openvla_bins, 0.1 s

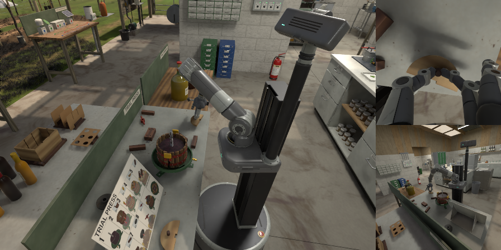R 63 -70 1662, -22 76 61, 4 -62 79, 9, tips 0 -17 174, 30 108 170, 0 14 176, -30 106 171. Base. Camera 1790, 1 -79 -61

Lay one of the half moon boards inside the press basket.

121 123 111 128 128 128 0 128 128 128 128 128 128 128 128 128 128 125 129 128 128 128
